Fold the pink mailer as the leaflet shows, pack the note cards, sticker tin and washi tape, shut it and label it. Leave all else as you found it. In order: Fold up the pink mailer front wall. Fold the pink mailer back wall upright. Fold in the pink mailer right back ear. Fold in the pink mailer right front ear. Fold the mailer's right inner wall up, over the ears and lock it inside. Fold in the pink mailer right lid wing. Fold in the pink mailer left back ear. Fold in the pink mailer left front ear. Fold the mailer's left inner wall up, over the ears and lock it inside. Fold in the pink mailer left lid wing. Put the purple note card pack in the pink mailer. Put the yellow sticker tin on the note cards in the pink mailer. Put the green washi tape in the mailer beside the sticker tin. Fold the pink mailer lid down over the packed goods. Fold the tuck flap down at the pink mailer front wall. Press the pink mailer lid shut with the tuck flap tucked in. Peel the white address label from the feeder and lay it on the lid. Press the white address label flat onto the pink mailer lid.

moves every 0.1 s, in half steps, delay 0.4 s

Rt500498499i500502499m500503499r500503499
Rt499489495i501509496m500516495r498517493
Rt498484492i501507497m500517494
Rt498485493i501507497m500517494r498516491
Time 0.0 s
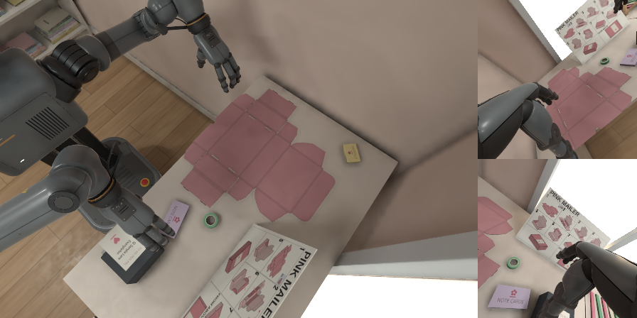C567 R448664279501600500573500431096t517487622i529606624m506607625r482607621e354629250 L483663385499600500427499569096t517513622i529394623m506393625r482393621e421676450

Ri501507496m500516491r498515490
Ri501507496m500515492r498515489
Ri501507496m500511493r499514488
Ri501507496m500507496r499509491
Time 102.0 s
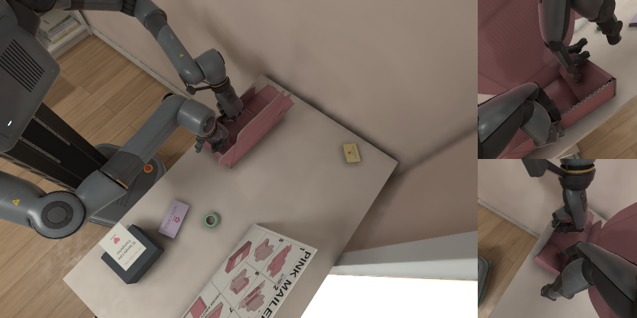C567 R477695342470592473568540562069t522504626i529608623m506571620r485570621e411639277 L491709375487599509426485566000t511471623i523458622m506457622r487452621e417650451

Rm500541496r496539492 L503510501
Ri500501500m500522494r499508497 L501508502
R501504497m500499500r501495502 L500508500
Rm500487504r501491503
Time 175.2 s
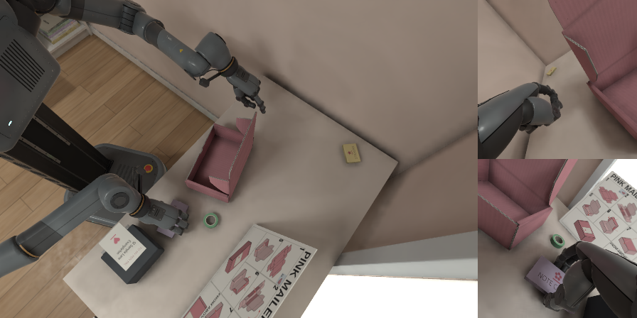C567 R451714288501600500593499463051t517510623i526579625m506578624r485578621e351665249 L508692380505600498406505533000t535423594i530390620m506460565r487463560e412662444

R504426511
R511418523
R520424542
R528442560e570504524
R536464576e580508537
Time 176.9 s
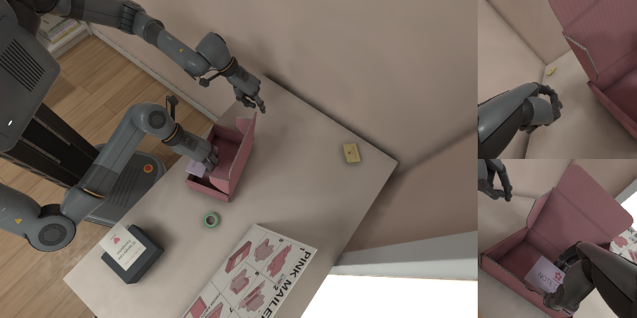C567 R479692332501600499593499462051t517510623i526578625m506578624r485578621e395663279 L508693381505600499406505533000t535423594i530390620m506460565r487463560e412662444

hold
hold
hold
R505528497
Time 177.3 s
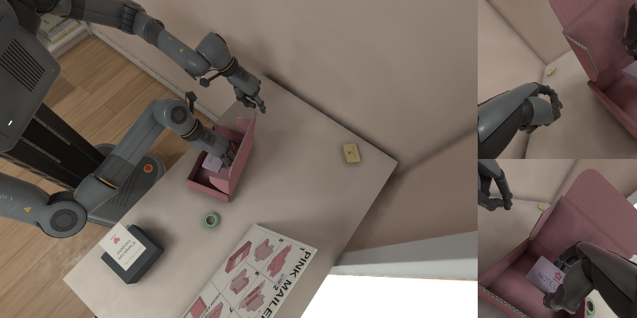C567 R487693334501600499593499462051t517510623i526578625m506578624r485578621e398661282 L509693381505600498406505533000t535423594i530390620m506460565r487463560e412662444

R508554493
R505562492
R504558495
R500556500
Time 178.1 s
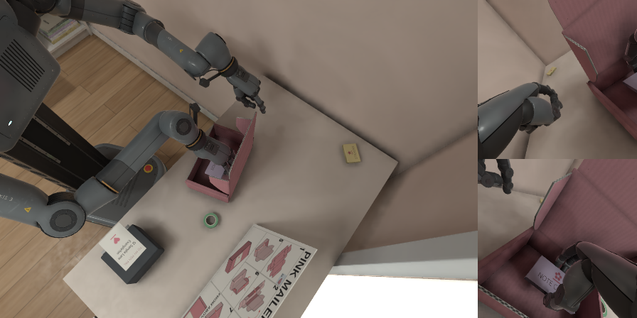C567 R488707332501600499593499462051t517510623i526578625m506578624r485578621e395664283 L509693380505600499406505533000t535423594i530390620m506460565r487463560e412662444

hold
hold
hold
R500504500
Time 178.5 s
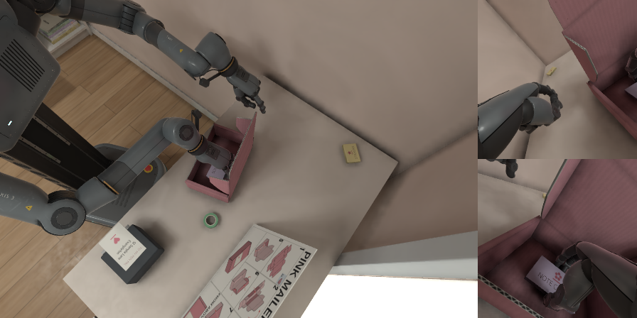C567 R488712332501600500593499462051t517510623i526578625m506578624r485578621e394665284 L508693380505600498406505533000t535423594i530390620m506460565r487463560e412662444

R500508500
R498510501e503498498
R498508501
R499500498
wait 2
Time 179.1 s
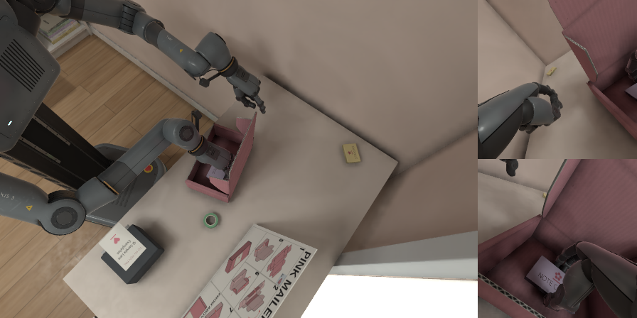C567 R488713333501600500593499462051t517510623i526578625m506578624r485578621e394665284 L508692380505600498406505533000t535423594i530390620m506460565r487463560e412662444

hold
hold
hold
R500498500t500506500i500496500m500498500r500499500
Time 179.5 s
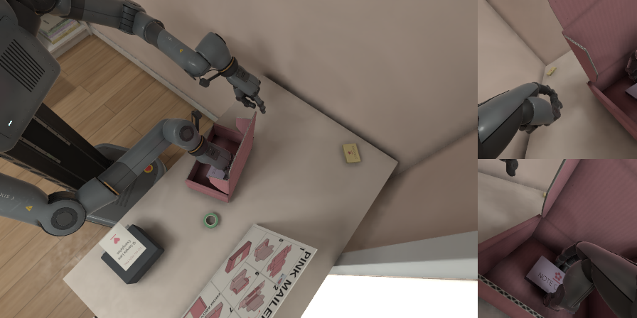C567 R488713332501600500593499462051t517510623i526578625m506578624r485578621e395665283 L508692380505600498406505533000t535423594i530390620m506460565r487463560e412662444

R500492500t500501500i500499500m500499500r500499500
R498466501t500499500i500501500m500501500r500501500
R497438502t500499500i500502500m500502500r500502500
R497426502t500498500i500503500m500503500r500503500
R493424500t500498500i500503500m500503500r500504500
R471432494500500504500t500495500i501507500m500508500r499509500
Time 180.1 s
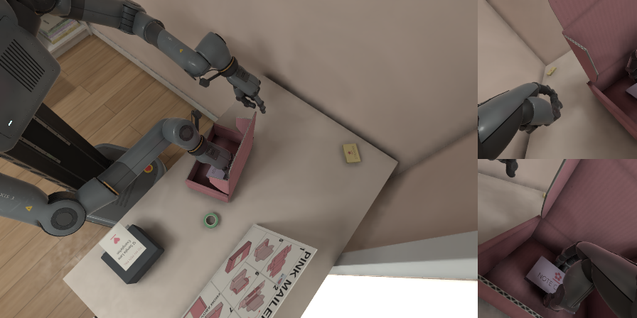C567 R488710332501600500593499462054t517508623i526579625m506578625r485578621e395664283 L509693380505600498406505533000t535423594i530390620m506460565r487463560e412662444

R445446486502498508500t500498500
R420460478504496511500
R407472469504496514500
R407482457505496516500
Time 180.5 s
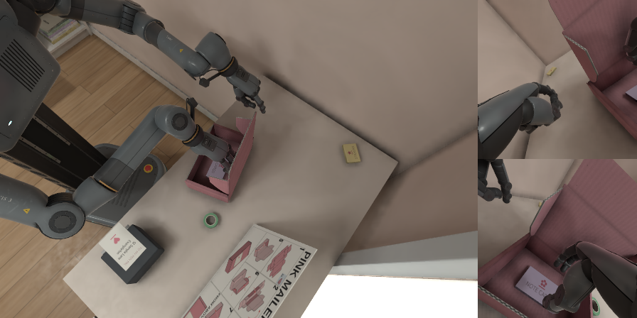C567 R485694332500600500593500462061t517506623i527584625m506583625r484583621e396663281 L509693381505600498406505533000t535423594i530390620m506460565r487463560e412662444

R410488449505494516500
R413492440505494516500
R417494433505494516500e435506448
R417494430503494517500e430502448
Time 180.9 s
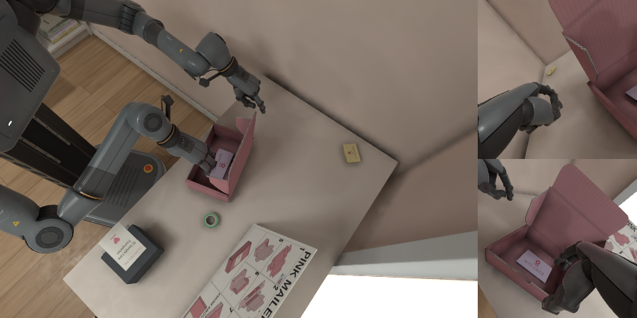C567 R466687326492600503593509465066t517505623i527587625m506588625r484588621e386667272 L508692380505600498406505533000t535423594i530390620m506460565r487463560e412662444

R417494430503494517500e427500455
R418496432506494518500e422498458
R418496432506494518500
R418494432505496516500
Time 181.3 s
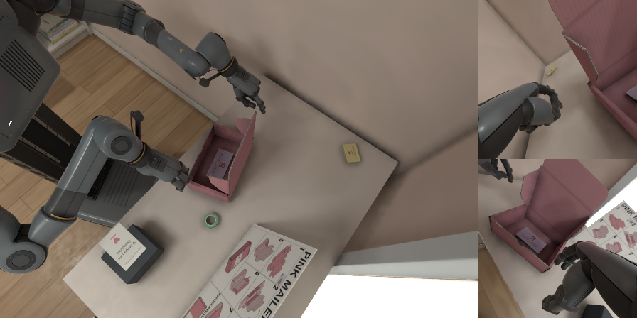C567 R447685312481598506593520470066t517505623i527587625m506588625r484588621e371669261 L508692380505600498406505533000t535423594i530390620m506460565r487463560e412662444

R423496436502496515500
R452498461502496511500
R483500487
hold
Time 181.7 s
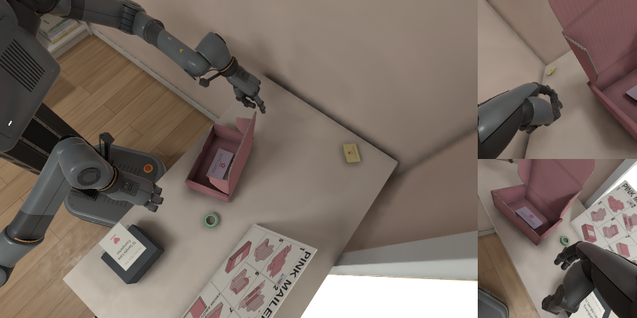C567 R429684297470595509592532475066t517505623i527587625m506588625r484588621e352668252 L508693380505600498406505533000t535423594i530390620m506460565r487463560e412662444

hold
hold
hold
B503500500
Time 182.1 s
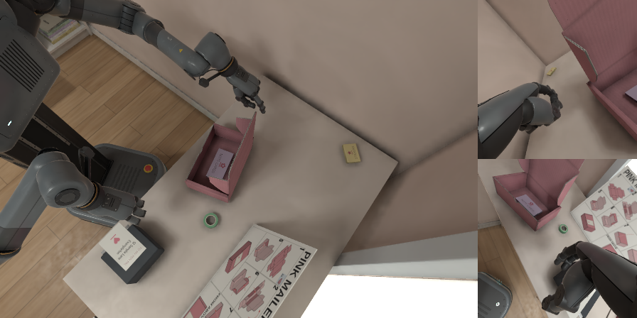C567 R422683292465593509590536477066t517505623i527587625m506588625r484588621e346667251 L508693380505600498406505533000t535423594i530390620m506460565r487463560e412662444

B512500499
B525500499
B538500498
B548500498
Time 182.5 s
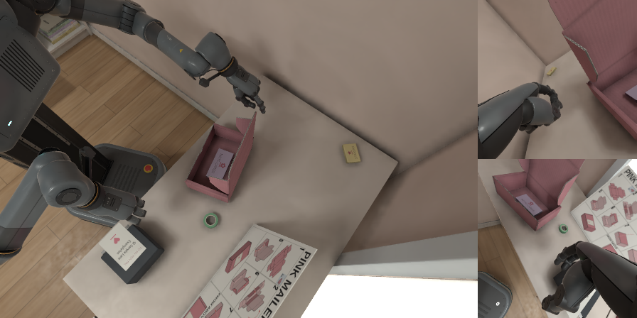C567 R422683292465593509590536477066t517505623i527587625m506588625r484588621e346667251 L509692380505600498406505533000t535423594i530390620m506460565r487463560e413662444

B555500498
B560500497
B563500497
B561500497
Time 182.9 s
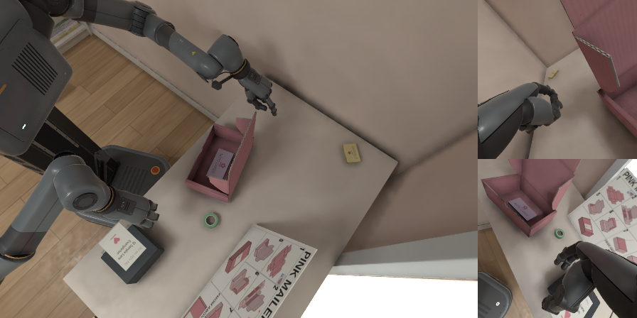C567 R437683288465593509590536477066t517505623i527587625m506588625r484588621e361667247 L524692376505600498406505534000t535423594i530390620m506460565r487463560e428662440

B555500498
B549500498
B540500498
B528500499
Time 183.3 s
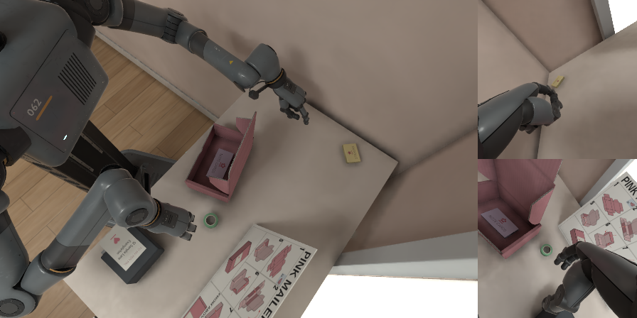C567 R463684280465593509590536476066t517505623i527587625m506588625r484588621e386667240 L550693368505600498406505534000t535423594i530390620m506460565r487463560e454662432

B515500499
hold
hold
hold
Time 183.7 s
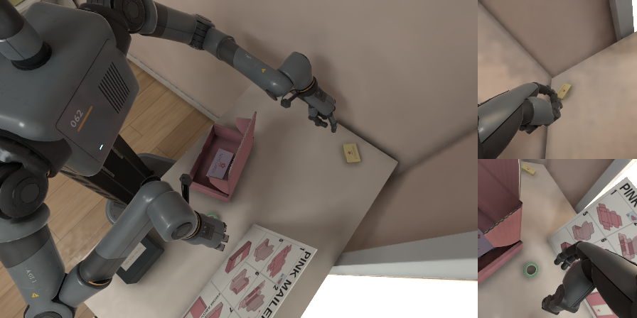C567 R480684275465593510590536476066t517505623i527587625m506588625r484588621e403667235 L568693362504600499406505535000t535423594i530390620m506460565r487463560e472662427

hold
hold
hold
hold
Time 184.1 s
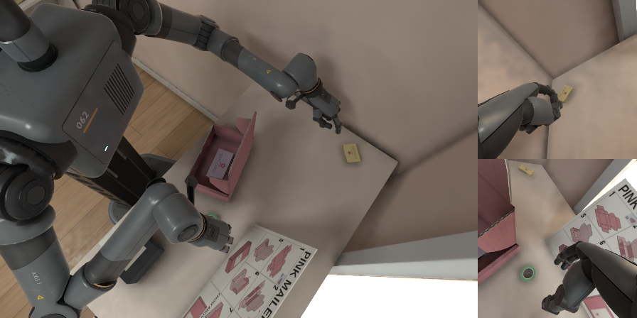C567 R480683275465593510590536475066t517505623i527587625m506588625r484588621e404667235 L568692362505600498407505535000t535423594i530390620m506460565r487463560e473662427

hold
Lt500506508i500501501m500501504
Lt497528524i500502502m500499523r501503514
Lt489564531i500503503m500473552r500490545
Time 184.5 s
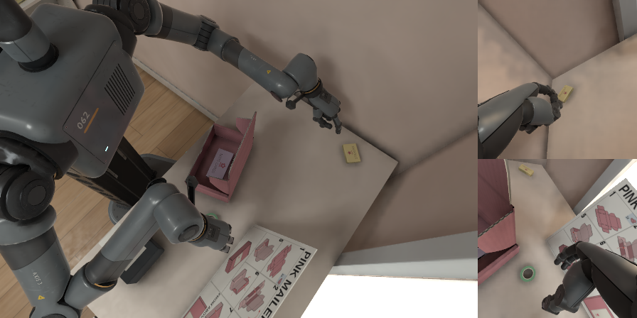C567 R481683275465593510590536475066t517505623i527587625m506588625r484588621e404667235 L568692362505600498406505535000t535423594i530390620m506460565r487463560e473662427

Lt486573520i500504502m500440553r497452559
Lt485560503m500443532r495435544
Lt491534495m500464507r495443515
Lm500482499
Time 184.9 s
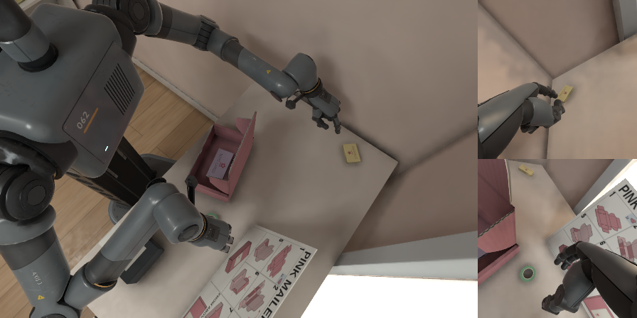C567 R481683275465593510590536475066t517505623i527587625m506588625r484588621e404667235 L568693362505600498406505535010t532451619i529391622m506458593r488466579e473662427

Lr499488498
hold
L503502498500498500500t499492501i500502500m500504500r500501499
L524510486500490500500t499486501i499507500m500510500r501508499
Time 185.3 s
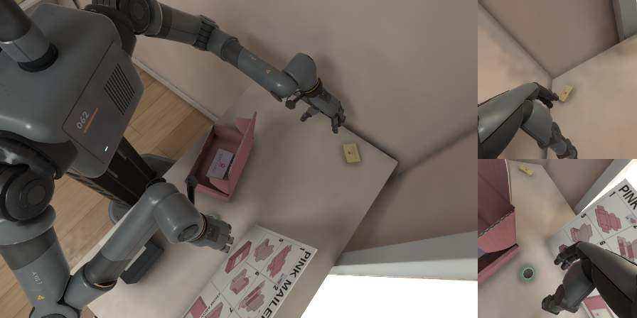C567 R481683275465593510590536475066t517505623i527587625m506588625r484588621e404667235 L568693362505600498406505535096t518511623i529396624m506399625r482398622e473662427

L548518472501482502500t500485501i499510500m500512500r501511500
L559522466499478503500t500494500i499509499m500512500r501512500
L559522466499478503500t500496500i500503499m500505500r500505500
L559524466501478502500t500497500m500501500r500505500
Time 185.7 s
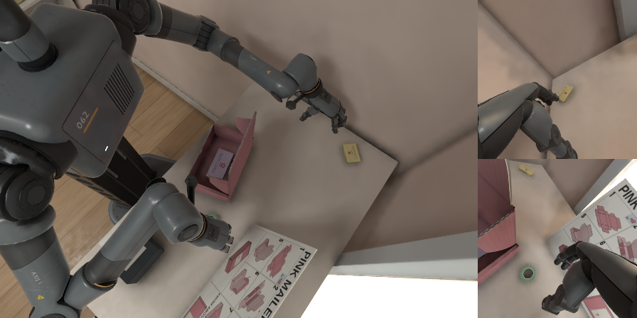C567 R481683275465593509590536475066t517505623i527587625m506588625r484588621e404667235 L570693361505600498405505532088t517504623i528400626m506399624r482398621e475663424

L559522466501476502500t500498500i500502500m500502500r500503500
L557522467500476500500
L559522466500478500500
L560524465501478502500i500501500
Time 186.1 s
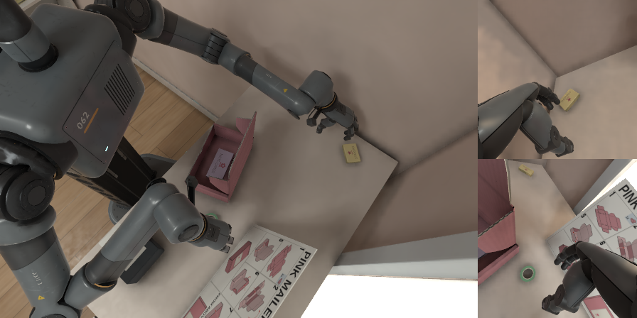C567 R481683275465593510590536475066t517505623i527587625m506588625r484588621e404667235 L584698353502600499401502516071t517496623i528408624m506409624r483408621e484662409

L553522469500478500500
L533512481500486500500
hold
L500500500
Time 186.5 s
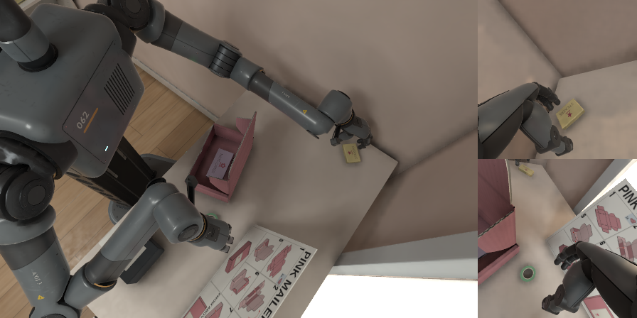C567 R481683275465593509590536475066t517505623i527587625m506588625r484588621e404667235 L597703346500600500400500498068t517495623i527411625m506411624r484410621e493656391

hold
L500502500
L503514501501498497500
L503528501
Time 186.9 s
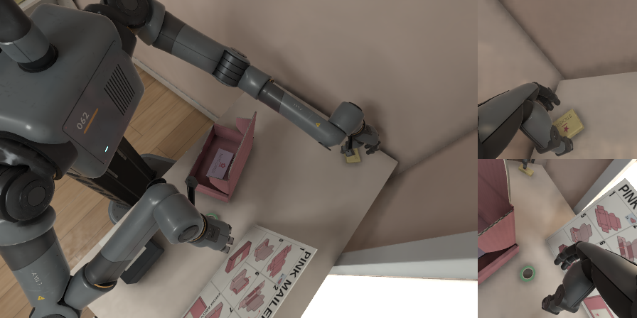C567 R481683275465593510590536475066t517505623i527587625m506588625r484588621e404667235 L601705343500600500400500492068t517495623i527411625m506411624r484410621e496652384

L504532502
L503530501499498498500
L502520499
L500506500
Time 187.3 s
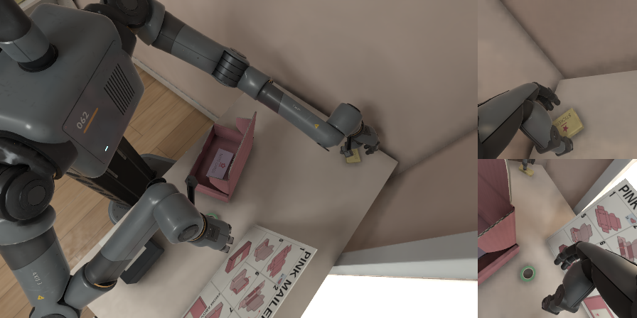C567 R481683275465593510590536475066t517505623i527587625m506588625r484588621e404667235 L601708343502600500400502491068t517495623i527411625m506411624r484410621e495652383

hold
hold
hold
hold
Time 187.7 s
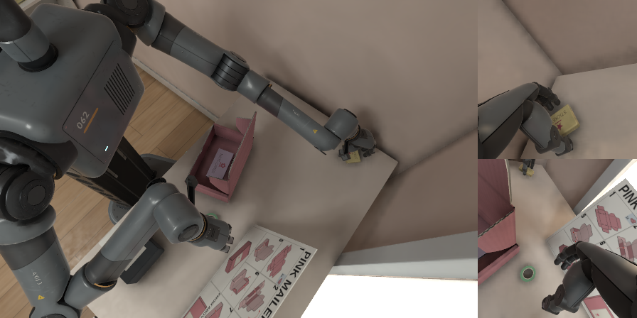C567 R481683275465593510590536475066t517505623i527587625m506588625r484588621e404667235 L602712343502600500401502490068t517495623i527411625m506411624r484410621e495652380

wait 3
L499502498
L499506498
L500508500
L500510500
L500500500
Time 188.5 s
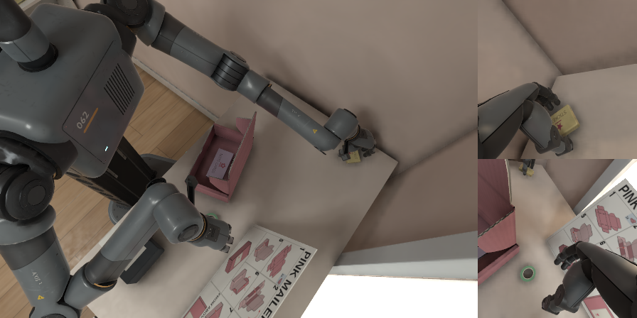C567 R481683275465593510590536475066t517505623i527587625m506588625r484588621e404667235 L602712343502600500401502490068t517495623i527411625m506411624r484410621e495652380

hold
hold
hold
hold
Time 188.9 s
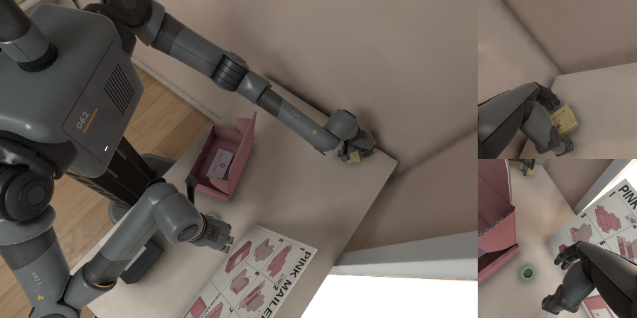C567 R480683275465593510590536475066t517505623i527587625m506588625r484588621e404667235 L602713343502600500401502490068t517495623i527411625m506411624r484410621e495652380

hold
L499500498t500496500i500504500m500503500r500503500
Lt500494500i499506500m500505500r500505500
Lt500494500i499506500m500505500
Lt500494500i499506500m500505500r500505500
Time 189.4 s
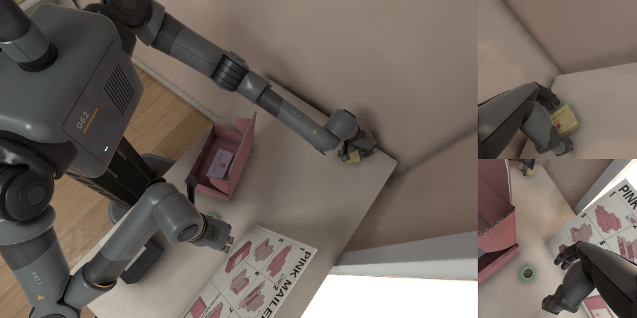C567 R481683275465593510590536475066t517505623i527587625m506588625r484588621e404667235 L602713343502600500401502490068t517496623i527411625m506411624r484410621e495652380

Lt500495500i499505500m500505500r500505500
Lt500495500i500505500m500505500r500505500
Lt500496500i500505500m500505500r500505500
Lt500496500i500505500m500505500r500505500
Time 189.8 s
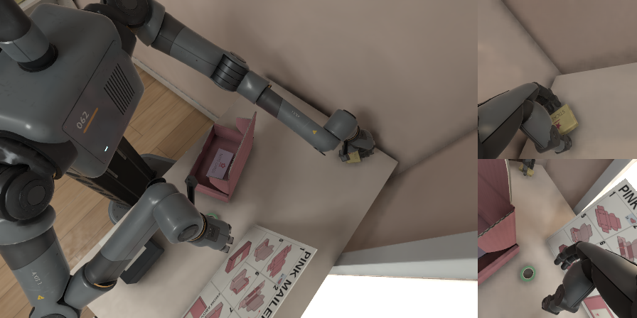C567 R481683275465593510590536475066t517505623i527587625m506588625r484588621e404667235 L602713343502600500401502490056t517490623i527418625m506416625r484416621e495652380

Lt500496500i500505500m500505500r500505500
Lt500501500i500499500m500505500r500505500
Lt500499500i500501500m500500499r501506500
Lt501493500i500503500m500500499r500501500
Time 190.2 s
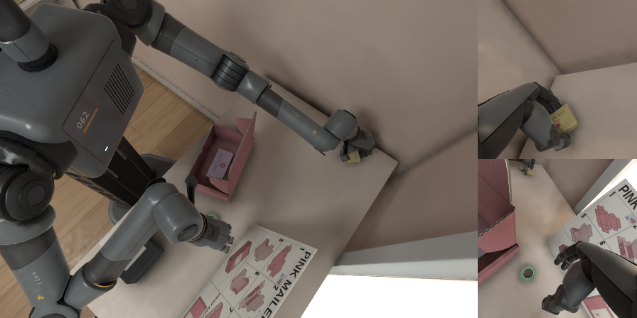C567 R481683275465593510590536475066t517505623i527587625m506588625r484588621e404667235 L602713343502600500401502490047t517486623i526424625m506423625r485422621e495652380

Lt501488499i500506499m500501499r500501500
Lt501486499i500506499m500503500r500503499
Lt500488499
Lt500487499i499507499m500504500
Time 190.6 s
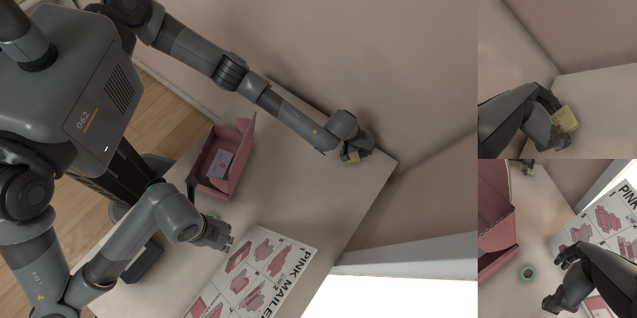C567 R481683275465593510590536475066t517505623i527587625m506588625r484588621e404667235 L602713343502600500401502490046t517487624i526425625m506425624r485426621e495652380

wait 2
L498476501
L494452506500502500500
L476444519500512500500
L457448530500520500500
L443456541500528500500
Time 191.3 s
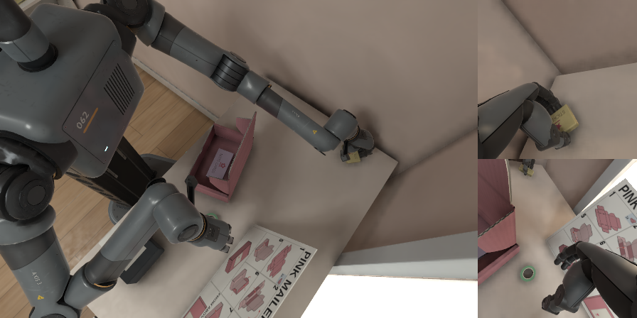C567 R481683275465593510590536475066t517505623i527587625m506588625r484588621e404667235 L602712343502600500401502490044t517486624i526426625m506426624r485426621e495652381

L435462547500534500500
L431468548501536502500
L432468547501536502500e459508592
L432468547501536502500e458498587
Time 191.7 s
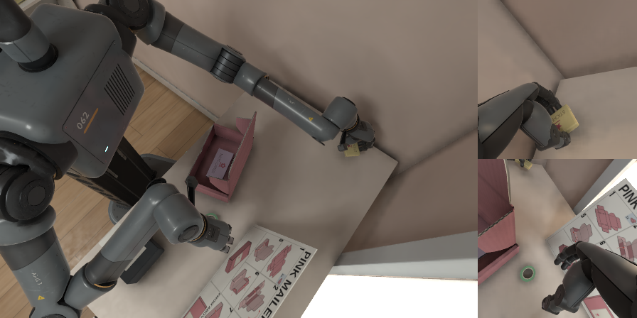C567 R481683275465593510590536475066t517505623i527587625m506588625r484588621e404667235 L595701347502600500400502501044t517486624i526426625m506426624r485426621e490659398

L435470543501532502500e460494577
L460482526499520503500
L486494508499508503500
hold
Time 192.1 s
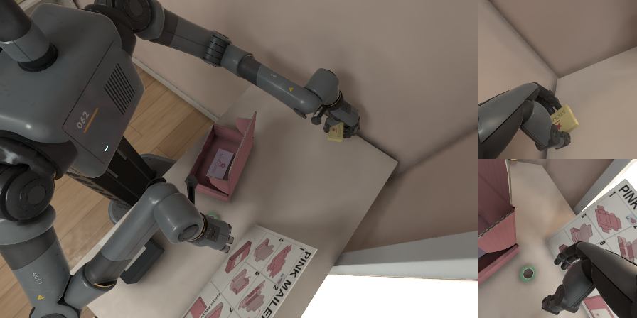C567 R481683275465593510590536475066t517505623i527587625m506588625r484588621e404667235 L580694358502600500404502528044t517486624i526426625m506426624r485426621e480662418

hold
hold
hold
L501500502
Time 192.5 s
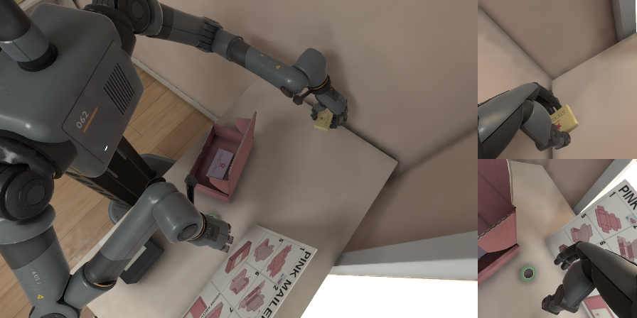C567 R481683275465593510590536475066t517505623i527587625m506588625r484588621e404667235 L572691363502600500408502540044t517486624i526426625m506426624r485426621e477661424

L501500502
hold
hold
hold
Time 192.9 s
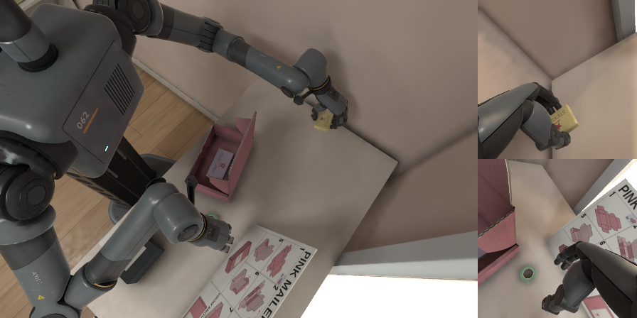C567 R481683275465593510590536475066t517505623i527587625m506588625r484588621e404667235 L572691362501600500408501540044t517486624i526426625m506426624r485426621e477661424

B494500500
B484500500
B473500501
B463500501
B453500502
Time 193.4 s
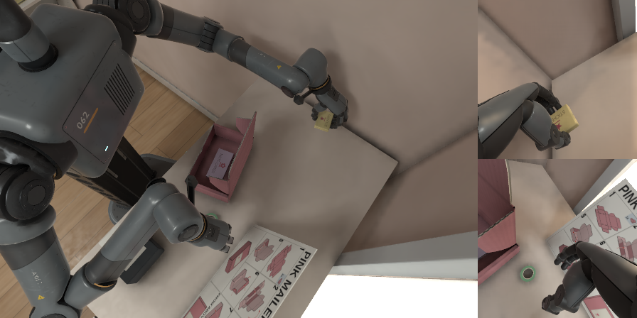C567 R481683275465593510590536475066t517505623i527587625m506588625r484588621e403667235 L573691363501600500408501540044t517486624i526426625m506426624r485426621e476661424

B446500502
B440500502
B437500502
B435500502
